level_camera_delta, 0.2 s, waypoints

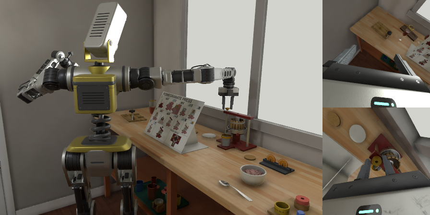R 399 339 1512, 0 100 1, 100 0 1, 35. L -535 172 1706, 41 64 65, 85 0 -53, 110. Base. Camera 551, 0 22 98, 100 0 0

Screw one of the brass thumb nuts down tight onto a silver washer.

R500500500500446499500 L500500500 B500500500
